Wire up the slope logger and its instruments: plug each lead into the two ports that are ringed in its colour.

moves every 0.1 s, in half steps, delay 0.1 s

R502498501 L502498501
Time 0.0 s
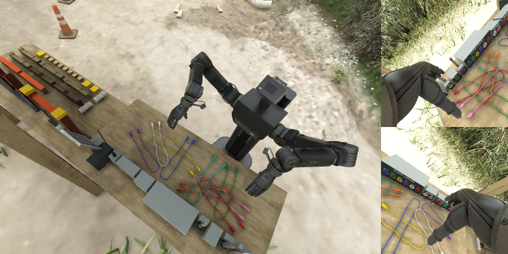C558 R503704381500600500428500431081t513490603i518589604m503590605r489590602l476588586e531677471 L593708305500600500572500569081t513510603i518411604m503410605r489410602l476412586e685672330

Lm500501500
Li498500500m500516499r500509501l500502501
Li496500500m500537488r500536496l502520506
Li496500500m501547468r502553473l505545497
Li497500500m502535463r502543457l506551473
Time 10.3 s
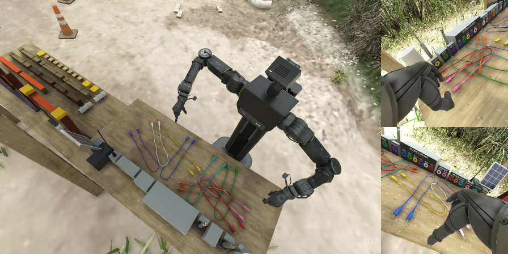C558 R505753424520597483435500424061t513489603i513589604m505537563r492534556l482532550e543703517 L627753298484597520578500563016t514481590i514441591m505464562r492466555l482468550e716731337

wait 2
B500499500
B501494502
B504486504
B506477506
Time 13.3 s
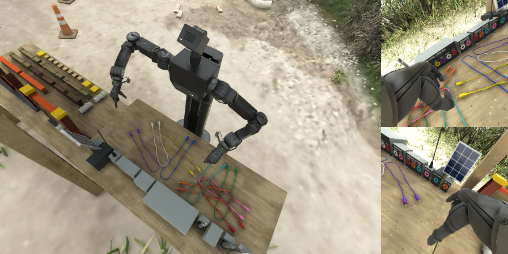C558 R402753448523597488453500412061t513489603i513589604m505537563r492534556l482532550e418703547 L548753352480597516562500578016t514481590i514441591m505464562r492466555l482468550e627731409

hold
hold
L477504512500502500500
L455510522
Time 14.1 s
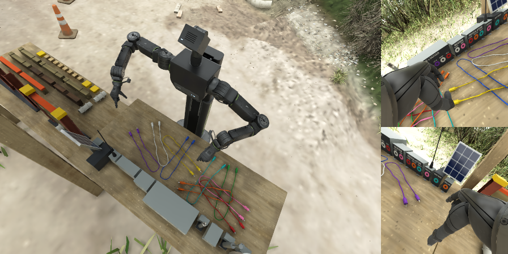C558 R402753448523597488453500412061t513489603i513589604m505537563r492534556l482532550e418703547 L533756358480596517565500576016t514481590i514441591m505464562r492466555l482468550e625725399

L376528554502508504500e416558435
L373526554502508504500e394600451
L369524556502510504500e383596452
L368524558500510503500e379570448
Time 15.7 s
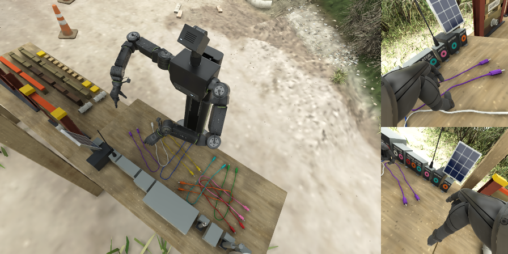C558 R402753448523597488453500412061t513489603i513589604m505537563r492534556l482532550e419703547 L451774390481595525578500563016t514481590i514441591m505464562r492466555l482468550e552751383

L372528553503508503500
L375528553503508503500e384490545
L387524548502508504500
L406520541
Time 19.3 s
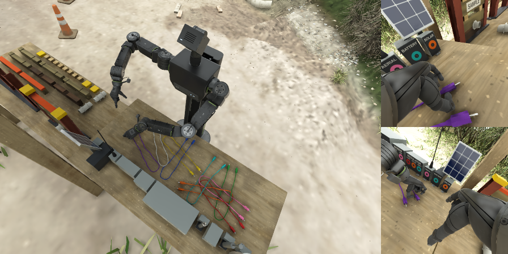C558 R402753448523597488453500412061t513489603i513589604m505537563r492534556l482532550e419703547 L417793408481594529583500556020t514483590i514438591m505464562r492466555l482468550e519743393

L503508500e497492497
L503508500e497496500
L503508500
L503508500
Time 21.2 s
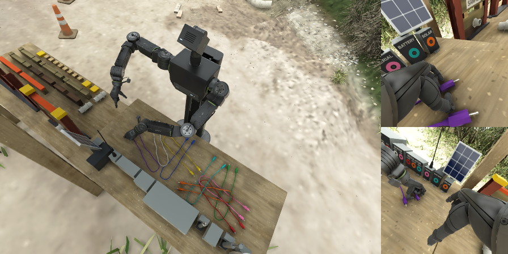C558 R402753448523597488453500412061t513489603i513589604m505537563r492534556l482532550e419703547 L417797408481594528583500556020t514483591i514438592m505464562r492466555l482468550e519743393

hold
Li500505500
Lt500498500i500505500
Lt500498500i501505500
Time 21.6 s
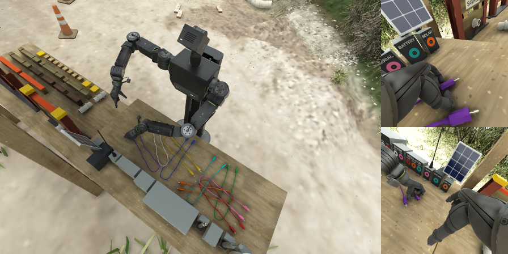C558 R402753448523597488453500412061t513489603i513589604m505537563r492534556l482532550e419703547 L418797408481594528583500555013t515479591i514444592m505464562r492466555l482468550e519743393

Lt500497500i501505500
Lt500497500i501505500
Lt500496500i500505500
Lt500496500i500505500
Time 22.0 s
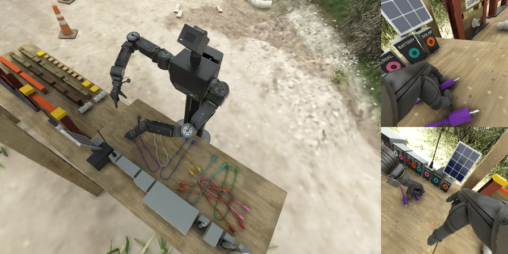C558 R402753448523597488453500412061t513489603i513589604m505537563r492534556l482532550e419703547 L418797408481594528583500555007t515476591i515450592m505464562r492466555l482468550e519743393

Lt500496498i501505497
Lt501487493i503513491m500500498r500500498l500500498
Lt502479487i504519484m500500497
Lt502483491i504516489r500500498l501500498
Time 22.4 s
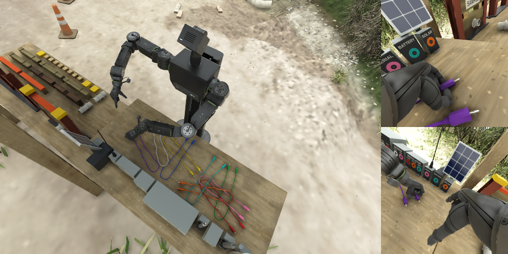C558 R402753448523597488453500412061t513489603i513589604m505537563r492534556l482532550e419703547 L418797408481594528583500555004t515474590i515452591m505464561r492466554l482468549e519743393

Lt502486493i503514492m500500497r500500498l501499498
Lr500500498
Lt501488494i502512493m500500497r500500498l500500498
Lt501492496i502509495r500500498l500500498
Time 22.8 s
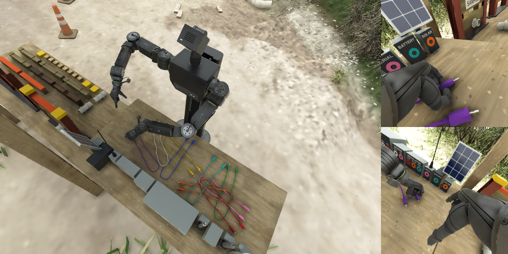C558 R402753448523597488453500412061t513489603i513589604m505537563r492534556l482532550e419703547 L418797408481594528583500555003t515474590i516452591m505464558r492466552l483467547e519743393

Lm501500497r500500498
Lr500500498l500500498
Lm500500498r500500498
hold
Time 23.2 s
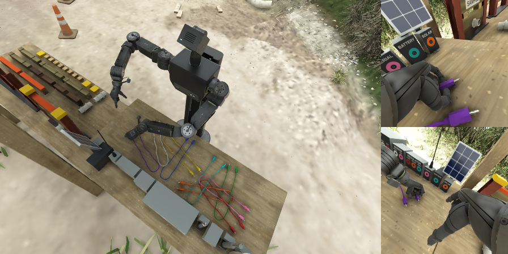C558 R402753448523597488453500412061t513489603i513589604m505537563r492534556l482532550e419703547 L418797408481594528583500555004t515474590i517452591m506464554r492466549l482467544e519743393

hold
Lm500499499r500499499l500499499
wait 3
L502490501r500499499l500499500
L502480501e498486490
L503466500e494472479
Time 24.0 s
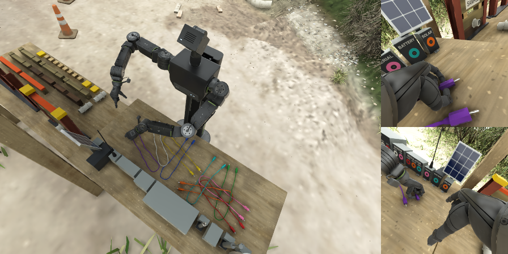C558 R402753448523597488453500412061t513489603i513589604m505537563r492534556l482532550e419703547 L418796408481594528583500555004t515474590i517452591m505463553r492465547l482465543e519743393

L504454501e495468475
L504444501e497468476
L504440501e497472479
L503444500e497476485
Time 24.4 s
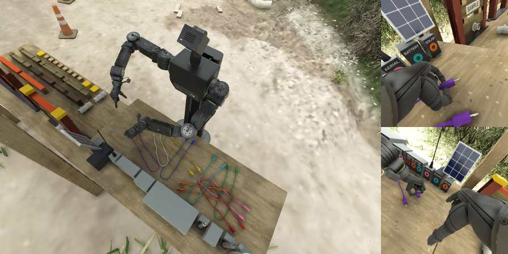C558 R402753448523597488453500412061t513489603i513589604m505537563r492534556l482532550e419703547 L418788408481594528583501555004t515474590i517452591m505463553r492464547l482465543e519738389

L503454500e498480487
L503470503
hold
L502492501
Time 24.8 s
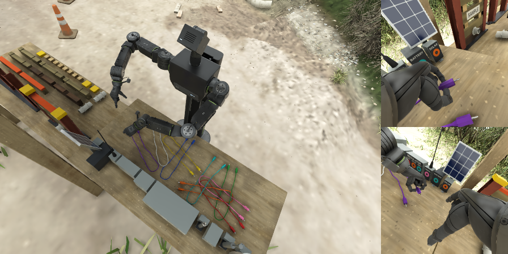C558 R402753448523597488453500412061t513489603i513589604m505537563r492534556l482532550e419703547 L418783408481594528583500555004t515474590i517452591m505463553r492464547l482465543e519736387

hold
hold
Lt502491496
L503506500502498501500
L503522500500494500500
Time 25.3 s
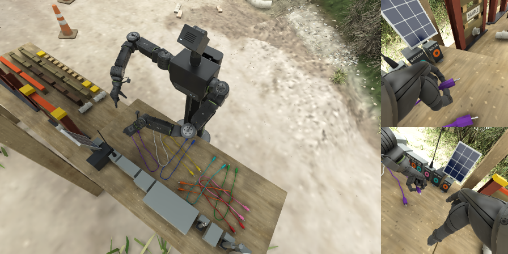C558 R402753448523597488453500412061t513489603i513589604m505537563r492534556l482532550e419703547 L418783408481594528583500555004t515474590i517452591m505463553r492464547l482465543e519736387

L504528501500484500500
L503526503498472499500
L503516503498460499500
L504510501498452499500
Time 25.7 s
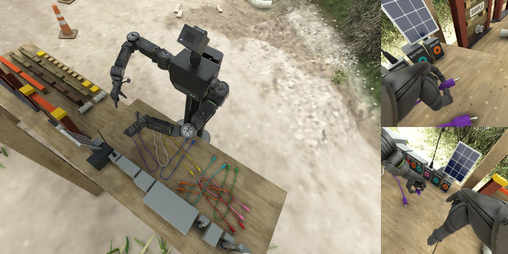C558 R402753448523597488453500412061t513489603i513589604m505537563r492534556l482532550e419703547 L418787408479594526578500563004t515474590i517452591m505463553r492464547l482465543e518739390

L504506501498450499500e479510530
L504506501498448499500t502490495e472498529
L503506503498450499500t502491496r499499499
L503506503497450497500i500509495e467494535
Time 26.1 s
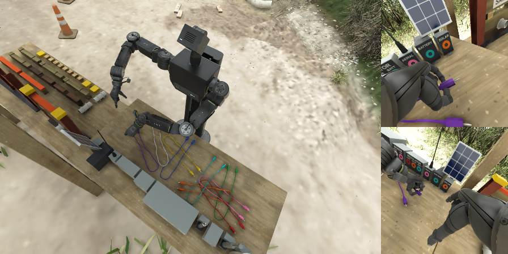C558 R402753448523597488453500412061t513489603i513589604m505537563r492534556l482532550e419703547 L418788408473594519558500581004t515474590i517451591m505463553r492464547l482465543e515740394

L503506503497450497500
L503506503497448497500t502490495i502510495e463494542
L503506503498448499500e461490545
L500506506500450497500t501490495e450460536
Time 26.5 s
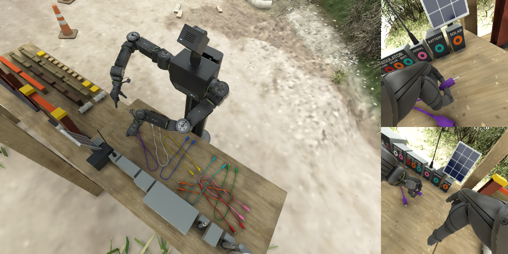C558 R402753448523597488453500412061t513489603i513589604m505537563r492534556l482532550e419703547 L418789408471595511534500594004t516474590i518451591m505463553r491464547l481465543e510739400

L502508504500450497500t501491496i498510494e440428530
L503504500500456497500t502489495i497512492e440422527
L504500495498468499500t503487494i498514491
L504496495498482499500t503484492i500516489
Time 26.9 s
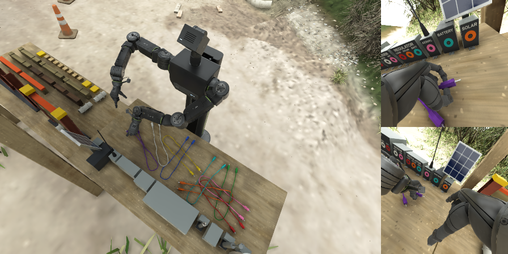C558 R402753448523597488453500412061t513489603i513589604m505537563r492534556l482532550e419703547 L418791408470595503508500600004t516474589i518452591m505463553r491464547l481465543e501730404

Lt502482490i503517488
Lt501486493i503512492m500499499l500500499
Lt500491496i501508496
Lt500492497
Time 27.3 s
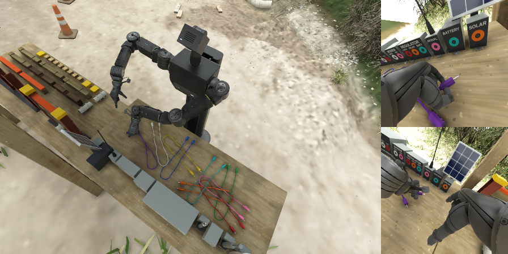C558 R402753448523597488453500412061t513489603i513589604m505537563r492534556l482532550e419703547 L418791407470595501503500600004t517473589i515452591m505462552r491464546l481465542e500729405

hold
L503500500500498500500i502509495e493494505
hold
hold
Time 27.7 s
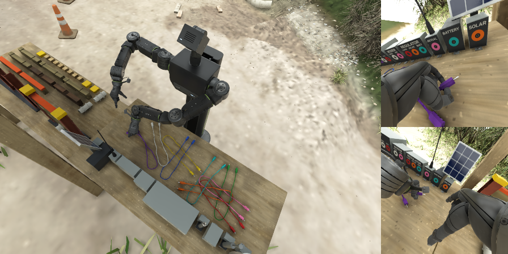C558 R402753448523597488453500412061t513489603i513589604m505537563r492534556l482532550e419703547 L418791408471596501503500600005t517474590i515451591m505462552r491464546l481465542e500728405

hold
hold
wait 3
L503482503e493478496
L503472503500498500500e490462494
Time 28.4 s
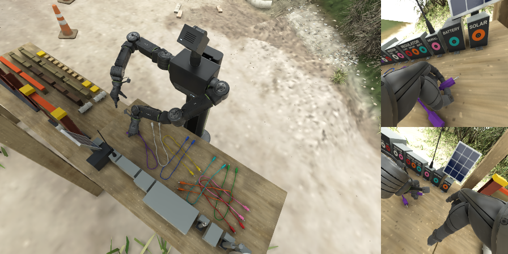C558 R402753448523597488453500412061t513489603i513589604m505537563r492534556l482532550e419703547 L418791407471596501502500600005t517474590i516451591m505462552r491464546l481465542e500727405

L503474503500496500500e486462498
hold
L503494500
hold
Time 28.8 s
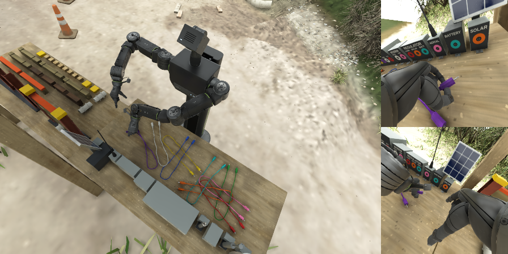C558 R402753448523597488453500412061t513489603i513589604m505537563r492534556l482532550e419703547 L418788408471596500501500600005t517474590i516451591m505462552r491464546l481465542e498723405

hold
hold
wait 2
Lt499491496l501500501
hold
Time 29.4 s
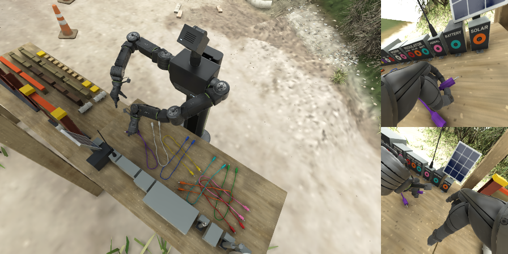C558 R402753448523597488453500412061t513489603i513589604m505537563r492534556l482532550e419703547 L418788408471596500500500600005t516474590i516451591m505462552r491464546l481465542e498722405

hold
hold
hold
hold
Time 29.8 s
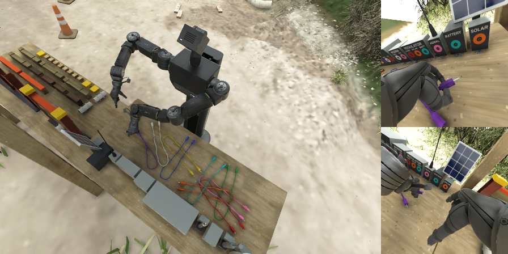C558 R402753448523597488453500412061t513489603i513589604m505537563r492534556l482532550e419703547 L418788408471596500500500600005t515474590i516451591m505462552r491464547l482465543e498722405

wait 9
L516482488507494501500e503476479
L529464472514488502500e512454452
L550438451524480500500e528428419
L568424434531474501500t501489495i502512492e548418399
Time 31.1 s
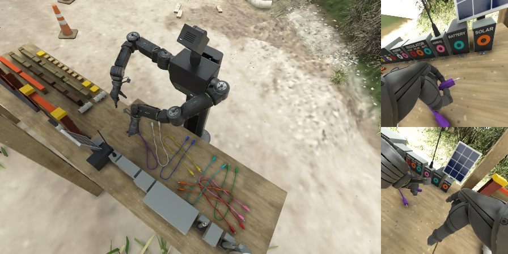C558 R402753448523596487453500412061t513489603i513589604m505537563r492534556l482532550e419703547 L421784404470595504495494600005t515474590i516451591m505462552r491464547l482465543e500717398

L582420420536470502500t502487494i503514491e569424387
L593430411537470503500t502485492i503516489e588438386
L601452408536470505500t503482491i504517488e600442394
L609474404534468506500t503480489i505518487e603438406
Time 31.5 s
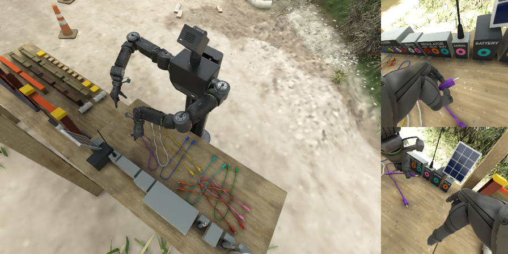C558 R402753448523597488453500412061t513489603i513589604m505537563r492534556l482532550e419703547 L434773392466593517480475595004t515473589i515452591m505462552r491464547l482465543e512706381

L614492403532468506500t503479488i505519486e606452417
L615502401529468506500t503477487i505521485e611460427
Re498500499 L615508401526468507500e615470438
L615508401520468507500e618480446
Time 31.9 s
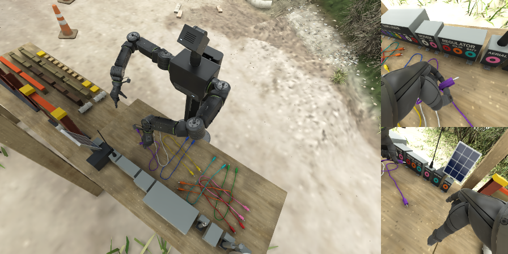C558 R402753448523596487453500412061t513489603i513589604m505537563r492534556l482532550e419703547 L451772377459588525466460585003t516473589i515452591m505462552r491464547l482465543e530699368

L614510403516468506500e617490456
L614510405515468505500t502479488i505520485
L612510404510468504500t502484492i504517490l500500499
L612510404506468502500t501489495i503513493m500500499l500499499
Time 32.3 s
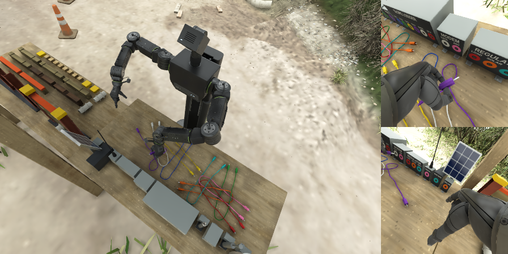C558 R402753448523596488453500412061t513489603i513589604m505537563r492534556l482532550e419703547 L468774362451584524454452574003t515473590i515452591m505462552r491464547l482465543e548698362

L612510404503468500500t501490496i502511494
L612510404498470499500m500501500
L611510406497470497500i502512493m500500501l500501501
L611510406494470495500e574500500
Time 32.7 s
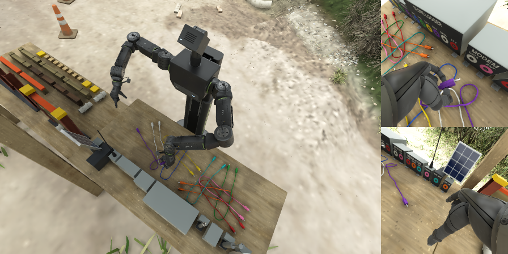C558 R402753448523597487453500412061t513489603i513589604m505537563r492534556l482532550e419703547 L486775346448584516442451565004t515473590i518452592m505462552r491463546l481464542e564699361

L608508406494468492500e565496504
L608508406492468491500e554498505
L604516405492468488500e543504505
L594524407492470488500e526508504
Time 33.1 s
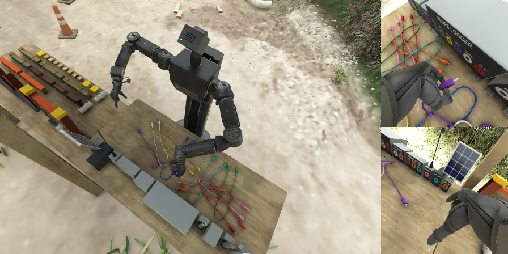C558 R402753448523597488453500412061t513489603i513589604m505537563r492534556l482532550e419703547 L502777331450586505430456556004t515474590i515452592m505462552r491463546l481465543e574699361

L565540419492474488500
L535550435492480491500t502487494i503514491
L508552454495488493500t502484493i504516489
L492544469t502482491i504518487
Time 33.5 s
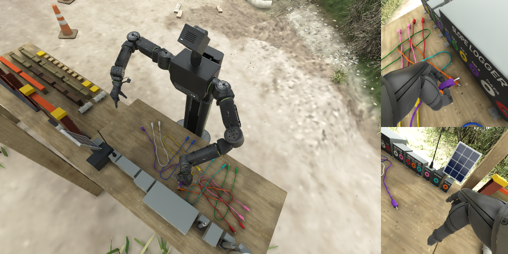C558 R402753448523597488453500412061t513489603i513589604m505537563r492534556l482532550e419702547 L511784319454589496421462548004t515473590i515452592m505462552r491463546l481465543e573703361

L487528478t503480489i505519485
L491514486t503479488i506521483
L494504492t502483491i504518486
Lt501488495i503514491m500500499l501499499
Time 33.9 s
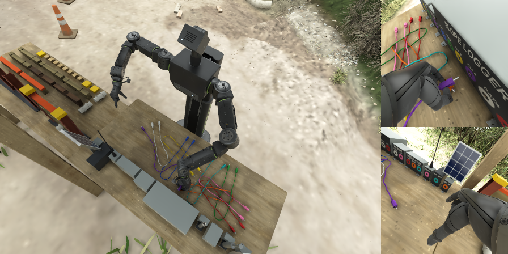C558 R402753448523597488453500412061t513489603i513589604m505537563r492534556l482532550e419702547 L509788316455589495420463547003t516472589i515452592m505462552r491463546l481465543e569705361

Lt501491497i503512493
hold
Lm500500501
hold
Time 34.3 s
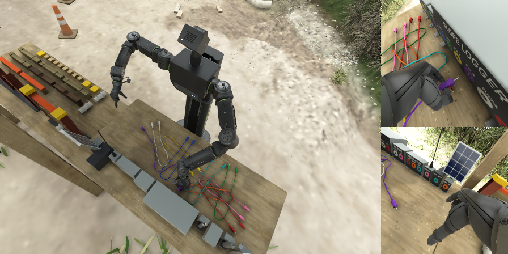C558 R402753448523597488453500412061t513489603i513589604m505537563r492534556l482532550e419702547 L509788316455589495420463547004t516474590i515452592m505462552r491464546l482464542e569705361

hold
L494500492496502502500
L488500484495504503500
L484500481495504503500
L488500484
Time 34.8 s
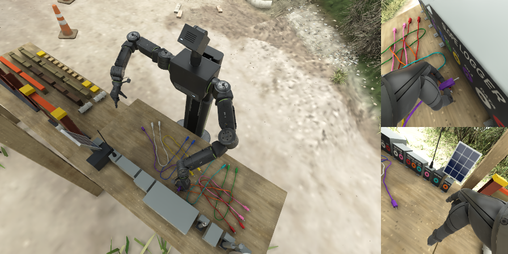C558 R402753448523597488453500412061t513489603i513589604m505537563r492534556l482532550e419702547 L508788314454589494421463549004t516474590i515452592m505462552r491464546l482464542e567706361

L491500486
L494500489
L495500490499500502500
L495498490
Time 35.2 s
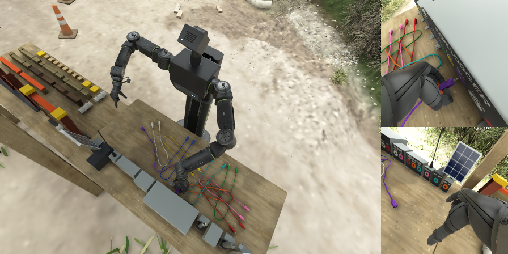C558 R402753448523597488453500412061t513489603i513589604m505537563r492534556l482532550e419702547 L506788312454588494422463550004t516474590i515452592m505462552r491464546l482464542e565707361

hold
hold
hold
Lt501487494i503514490l500501501
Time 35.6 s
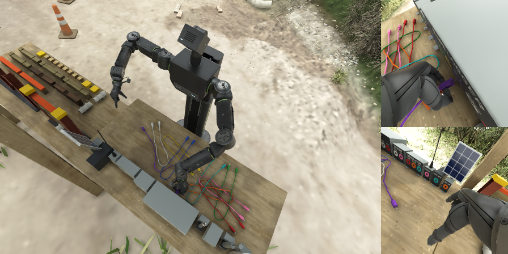C558 R402753448523597488453500412061t513489603i513589604m505537563r492534556l482532550e419702547 L505788311453588493422463550004t515474590i515452592m505462553r491464546l482464542e565707361

Lt501484493i504516489
Lt502482491i504518487
L498500499t503479489i505520484
L497498497t503478487i505522482
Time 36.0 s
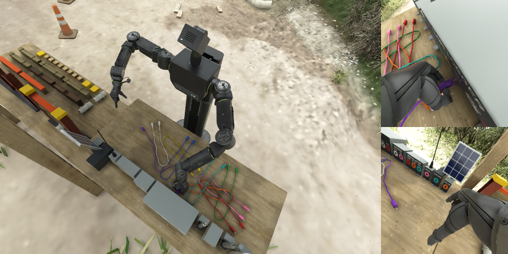C558 R402753448523597488453500412061t513489603i513589604m505537563r492534556l482532550e419702547 L505788311453588493422462550003t514473590i515452592m505462553r491463546l481465543e565707361

L495498493
L494498492
L492498491
L491496489t504479488
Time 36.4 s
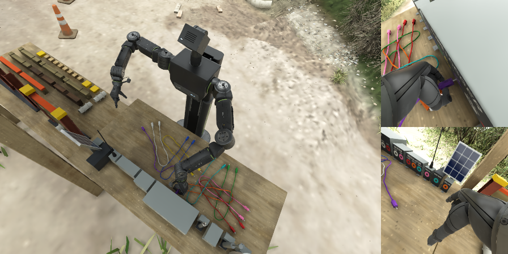C558 R402753448523597488453500412061t513489603i513589604m505537563r492534556l482532550e419702547 L505789310453588493422463550001t514471588i516453592m505462553r491463546l481465543e563708361

L489496491
L491494489
L489496488
L489496488
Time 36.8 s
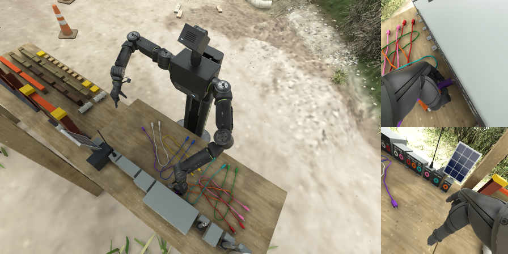C558 R403753448523597487453500412061t513489603i513589604m505537563r492534556l482532550e418702547 L504789310453588493422463550001t512470588i515452592m505462552r491463546l481465543e562708361

L488496487
L488494487
L489494485t506479488i506523481m500501501
hold
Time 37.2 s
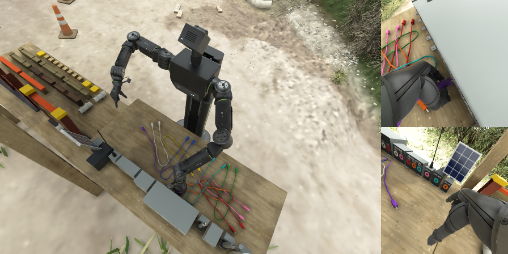C558 R403753448523597487453500412061t513489603i513589604m505537563r492534556l482532550e418702547 L503788309453588493422462550000t512470588i515453593m505461552r491463546l481465543e560709361

hold
hold
Li506524480
hold
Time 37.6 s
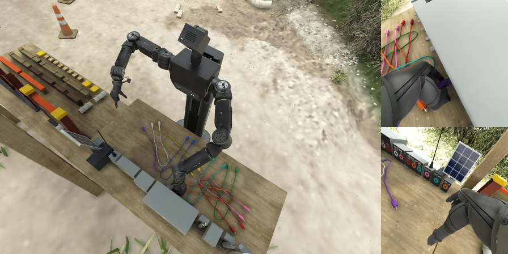C558 R402753448523597487453500412061t513489603i513589604m505537563r492534556l482532550e418702547 L502789308453588493422463550000t512469588i515454593m505461552r491464546l481465543e560709361

hold
L501496496
L506498500
L507498504t505478487i506524478
L509496505e505490497
hold
